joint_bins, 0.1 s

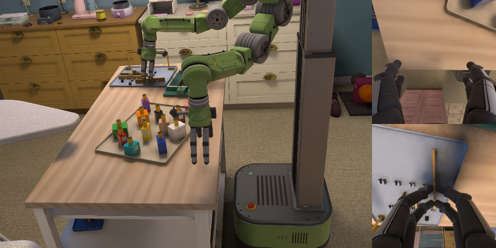R joints -2 20 23 51 31 -98 -64, 638 -175 44, 21 2 -98, -9 100 0, 1, tips 18 -7 147, 18 10 147, -18 8 147, -18 -7 147. L joints 59 -20 67 55 46 -128 77, 288 536 95, 0 0 -100, 0 -100 0, 126, tips 18 74 147, 18 -74 147, -18 -74 147, -18 74 147. Torso joints 748. Base. Camera 136 1559 768, 17 -85 -49, -99 -14 -9

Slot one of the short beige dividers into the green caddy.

127 121 138 135 133 116 137 0 128 136 123 128 117 121 128 117 121 128 140 122 128 128 128 128 128 128 128 255 128 128 128 128 128 128 128 128 128 128 128 128 128 128 128 128
